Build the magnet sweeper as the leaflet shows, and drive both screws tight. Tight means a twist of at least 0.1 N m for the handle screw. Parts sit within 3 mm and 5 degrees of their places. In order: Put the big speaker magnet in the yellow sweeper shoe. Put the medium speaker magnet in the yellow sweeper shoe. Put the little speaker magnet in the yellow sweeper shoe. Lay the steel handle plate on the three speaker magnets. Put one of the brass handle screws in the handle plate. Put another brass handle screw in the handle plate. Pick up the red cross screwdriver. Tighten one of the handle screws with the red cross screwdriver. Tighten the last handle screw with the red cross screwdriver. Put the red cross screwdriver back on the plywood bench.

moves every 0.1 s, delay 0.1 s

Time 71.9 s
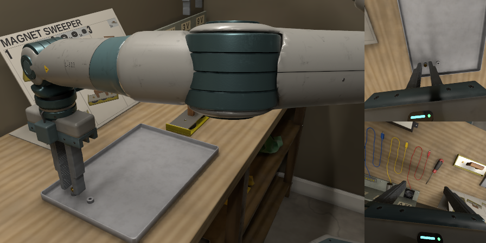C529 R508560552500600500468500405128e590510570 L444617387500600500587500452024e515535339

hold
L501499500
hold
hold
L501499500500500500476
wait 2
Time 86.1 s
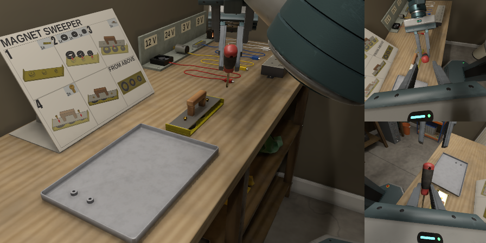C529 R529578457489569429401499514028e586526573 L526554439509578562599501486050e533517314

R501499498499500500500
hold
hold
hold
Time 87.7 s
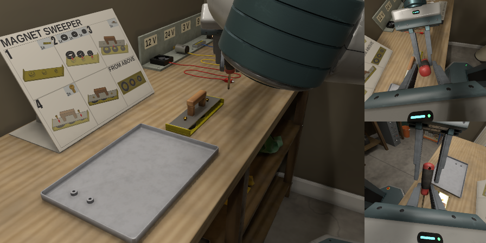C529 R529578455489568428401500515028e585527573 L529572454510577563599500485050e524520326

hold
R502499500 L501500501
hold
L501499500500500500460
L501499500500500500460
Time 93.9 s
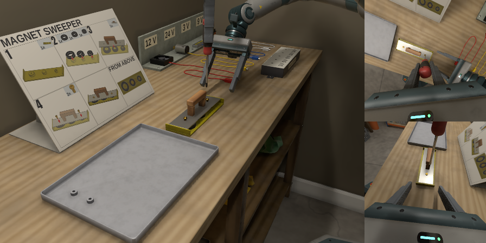C529 R525612503466571438412500548090e616544593 L517569490500600500499500600032e533483407

R492516483 L499513499
R494511488 L500509499
R497507492 L501506498
R499503495
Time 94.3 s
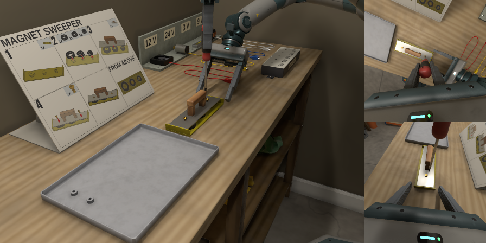C529 R522617498466571439413500549090e609546590 L516573490500600500499500600032e532485408

hold
hold
hold
R501499499500500500460
R501499499500500500460
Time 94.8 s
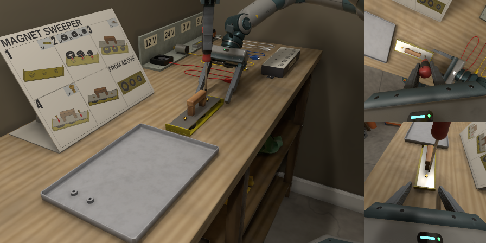C529 R522618497466571439413500549090e609546590 L516574490500600500499500600032e532486407

R501499499500500500460
R501499499500500501490
R501499499500500501490
R501499499500500500490
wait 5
L503502499
L505506499
L505509499
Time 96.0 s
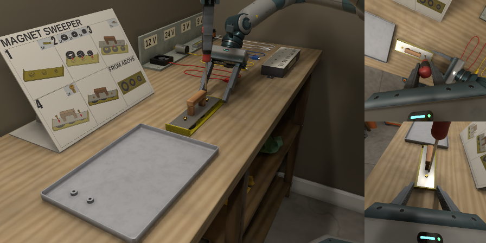C529 R522618497466571438413500549075e609546590 L517574490500600501499499600032e531486408

L503509498e499503505
L501508498
L501506498
L501504499
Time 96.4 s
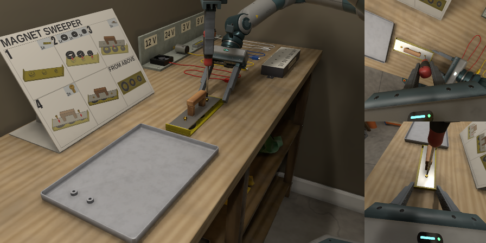C529 R522618497466571438413500549075e609546590 L517577490500600500499500600032e531486408

L501503499
hold
hold
L501501499500524500500
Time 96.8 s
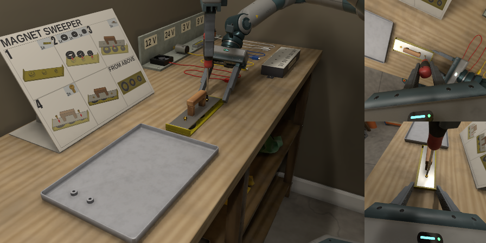C529 R522618497466571438413500549075e609546590 L518578490500600500499500600032e531486408

L501502499500548500500e486519497
L501502499500567500500
L501502498500574500500e481527494
L501502498500577500500
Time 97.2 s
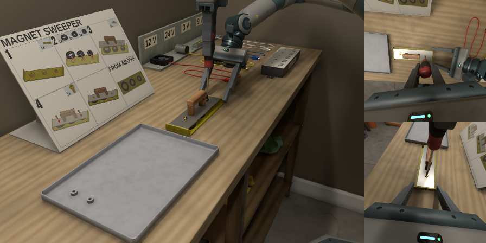C529 R522618497466571438413500549075e609546590 L518578490500600500538500592032e528490407

L501501498500578500500e483527495
L501501498500578500500
L501501498500574499500e486525497
L501501498500554500500
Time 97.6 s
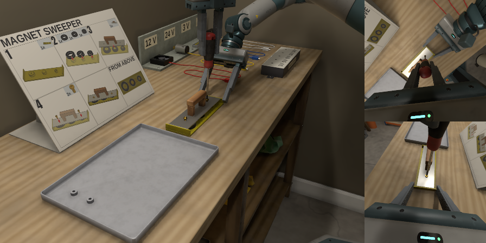C529 R522618497466571438413500549075e609546590 L518579490500600500595500530032e523498405

hold
hold
hold
hold
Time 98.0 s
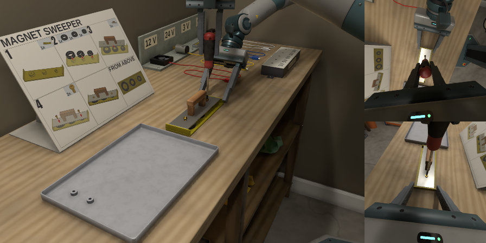C529 R522618497466571438413500549075e609546590 L518579490500600500599500485032e521502405

hold
L501501498500521500500
L501501498500543500500e493515500
L501501497500559499500
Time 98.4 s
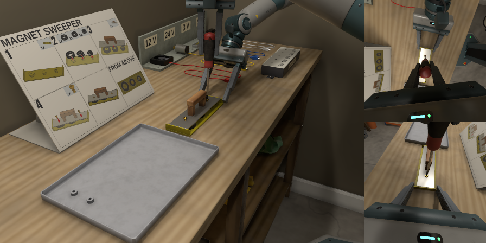C529 R522618497466571438413500549075e609546590 L518579490500600500598500479032e520503405

L501501497500565499500e491521500
L501501497500567499500
L501501497500568500500e493518501
L501501497500568500500
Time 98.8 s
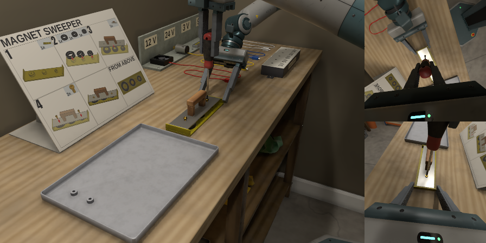C529 R522618497466571438413500549075e609546590 L518579489500600500562500422032e518508404

L501501498499568500500e495516502
L500501498499568500500
L500501498499565500500
L500497497499546499500
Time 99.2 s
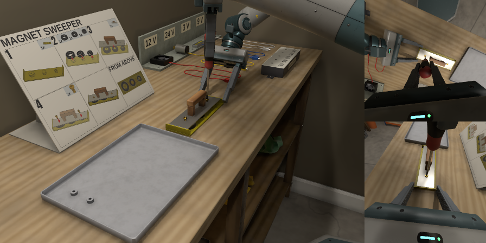C529 R522618497465571438413500549075e609546590 L518579489499600500491500400032e516513404

L500493497500520499500e500501503
L501492498500484499500e503492502
L502492498499455500500e506485504
L502495500499436500500e506485503
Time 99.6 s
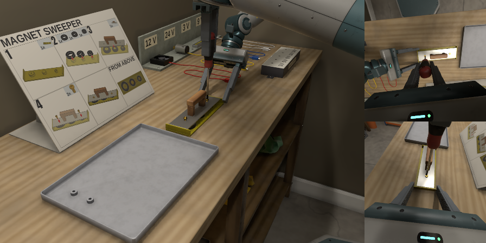C529 R522618497466571438413500549075e609546590 L518578489500600500460500408032e515515404

L501497499500427500500e506484502
L501498499500423500500
L501499499500422500500e508483502
L501499500500422500500
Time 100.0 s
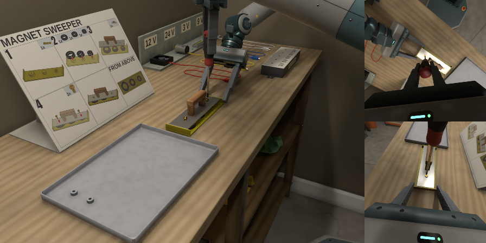C529 R522618497466571438413500549075e609546590 L518577489500600500535499406032e517509404

L501499500500422501500e510481504
L501498500500421500500
L500498499500421500500e511479504
L500499499500421500500
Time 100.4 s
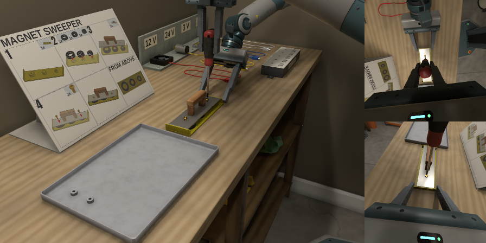C529 R522618497466571438413500549075e609546590 L518577490500600500594500467032e520503404

L500499499500421500500e514477506
L500499499500421500500
L500498499500421500500e516477507
L499498499500421500500
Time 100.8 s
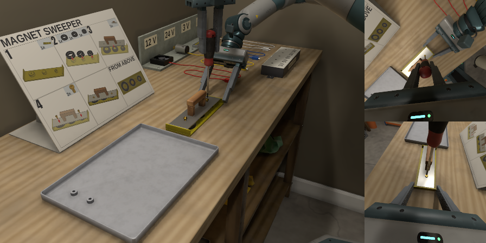C529 R522618497466571438413500549075e609546590 L518577490500600500585500553032e525495406

L499498498500422500500e519477509
L500499498500422500500
L500499498500421501500e523476512
L500499498500421501500
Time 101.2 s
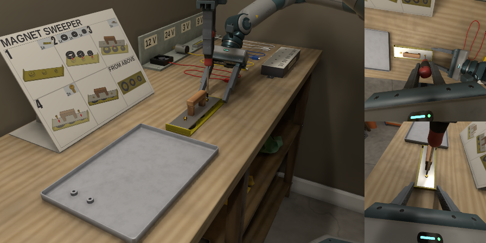C529 R522618497466571438413500549075e609546590 L518577490501600500513500599032e531487408

L500498498500421501500e526476516
L500498498500421500500
L500499498500424500500e528479518
L500501498501444501500
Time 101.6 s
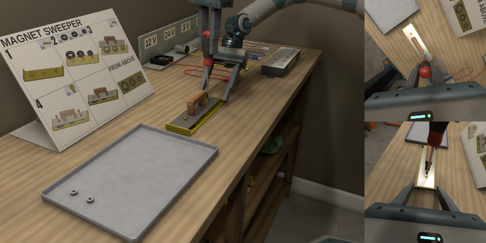C529 R522618497466571438413500549075e609546590 L518577489500600500431500572032e539479412

L500503498500468501500e507497507
L501504498
L500505498e490510498
L500504498e491509498
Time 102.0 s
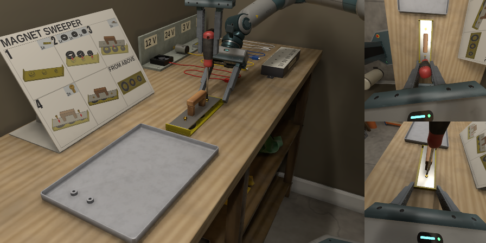C529 R522618497466571438413500549075e609546590 L517578489500600500405500531032e544476415

L500503498500499500500
hold
hold
hold
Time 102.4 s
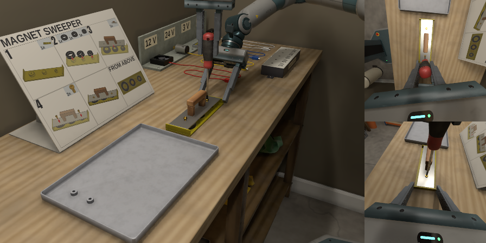C529 R522618497466571438413500549075e609546590 L517579489500600500405500530032e542477414

L501502499500526501500e474523489
L501502499500550501500e462535482
L500502499500569500500
L499502499500576499500
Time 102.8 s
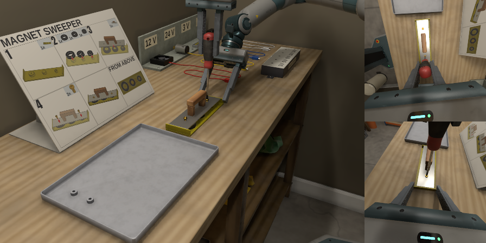C529 R522618497466571438413500549075e609546590 L518579490499600500413499550032e537481412

L500502499500579499500e472534489
L501502499500580499500
L501502499500580499500e480529494
L501502499500580499500
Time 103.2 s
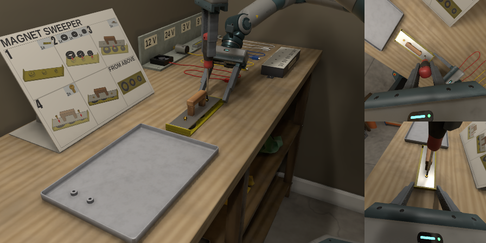C529 R522618497465571438413500549075e609546590 L518579490499600500481500598032e527491407

L501502498500580499500e483528496
L502502498500580499500
L502502498500581500500e486527498
L502502498500581500500
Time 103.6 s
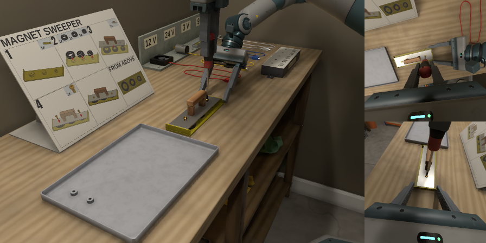C529 R522618497465571438413500549075e609546590 L518579490500600500564500577032e522499405

L501502497500581499500e488526499
L501502497500580499500
L501502497500579499500e490523501
L501502497500578500500
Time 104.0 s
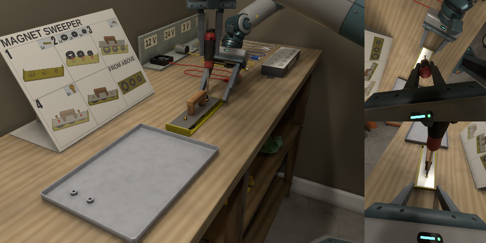C529 R522618497465571438413500549075e609546590 L518579490500600500599500486032e518508404

L501502497499577500500
L501502497499577500500e494520503
L500502497499577500500
L500502497500577500500e495517503
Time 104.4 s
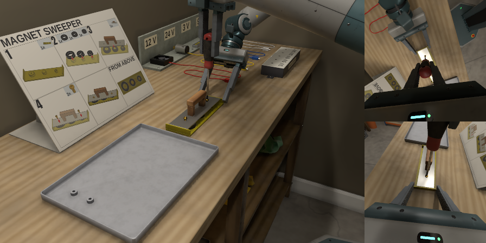C529 R522618497465571438413500549075e609546590 L518579489500600500563500422032e516513404

L500502498500576500500
L500502498500576500500
L500499498499560500500e497513502
L500495498
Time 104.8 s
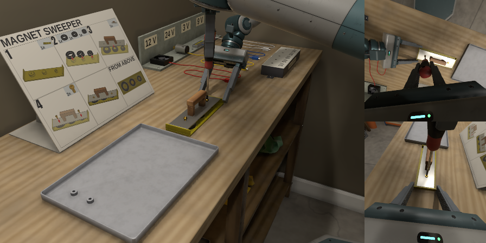C529 R522618497465571438413500549075e609546590 L518579489500600500483500401032e514518404

L500492498500501500500
L501491498500467500500e503490501
L501493499500443500500e505485501
L501496499500431500500
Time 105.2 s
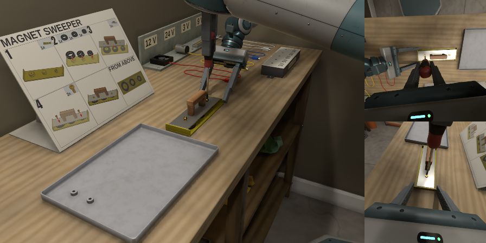C529 R522618497466571438413500549075e609546590 L518577489500600500467500405032e514518404

L502498499500427500500
L501499499500424500500e505486501
L502499499500423500500
L501499500500422500500e507483502
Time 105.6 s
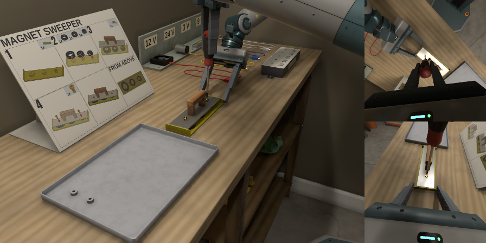C529 R522618497466571438413500549075e609546590 L518577489500600500545500411032e516513404

L501499500500422500500
L500499500500421500500e508482503
L501499499500421500500
L500499499500421500500e510480503
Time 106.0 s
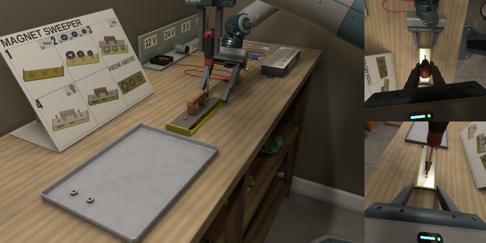C529 R522618497466571438413500549075e609546590 L518577490500600500598499478032e518507404

L500499499500421500500
L500498499500421500500e512479504
L500498499500421500500
L500498498500421500500e514477505
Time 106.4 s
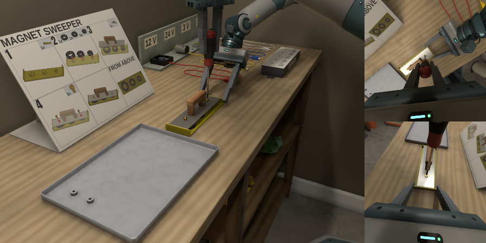C529 R522618497466571438413500549075e609546590 L518577490500600500579500562032e522500405

L500499498500421500500
L500499498500422500500e517477507
L500499498500422500500
L500498498500421501500e520476510
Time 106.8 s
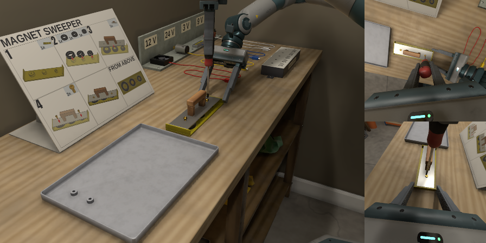C529 R522618497466571438413500549075e609546590 L518577490500600500502500600032e527492406

L500498498500421501500
L500499498500421501500e523476513
L500500498500432500500
L500502498500456500500
